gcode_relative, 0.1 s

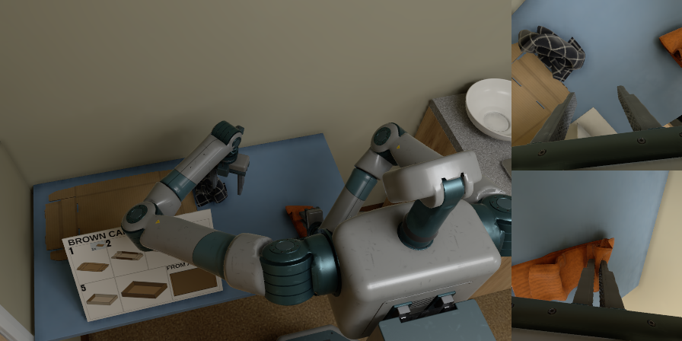R 482 17 45, 72 -3 -69, 69 -2 72, 9. L 572 263 178, 0 0 -100, -50 -87 0, 74. Base. Camera -306 437 1550, 55 -17 -82, -24 -97 4

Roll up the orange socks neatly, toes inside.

T1 G91 G1 X0.0 Y0.0 Z0.0 A0.0 B0.0 C0.0 S6.9
